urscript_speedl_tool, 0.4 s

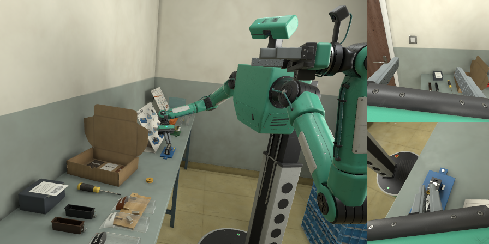R -48 542 1402, 30 67 -68, -92 0 -40, 8. L 173 -19 518, -98 7 16, 17 13 98, 110. Base. Camera 623, 3 27 96, 100 -9 0

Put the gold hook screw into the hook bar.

speedl(in_tool([-0.013, 0.001, 0.013, -0.02, -0.02, -0.02]), a=5) # right
rq_move(255) # right
speedl(in_tool([0.000, 0.000, 0.000, 0.00, 0.00, 0.00]), a=5) # left
rq_move(0) # left
set_base([0.000, 0.000, 0.000])
